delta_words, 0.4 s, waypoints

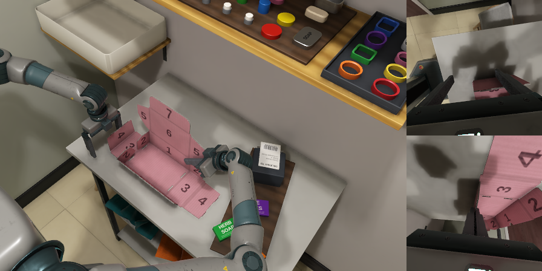R 6 1082 731, -61 66 44, -62 -5 -78, 3. L -317 1110 819, 0 100 1, 62 -1 78, 126. Base. Camera 1142, 4 78 62, 100 -6 0

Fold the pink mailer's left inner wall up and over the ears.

R left 3 down 5 near 1 tipaway 1 tipright 1 close 3 L right 34 up 28 near 36 tipaway 11 tipright 10 B500500500
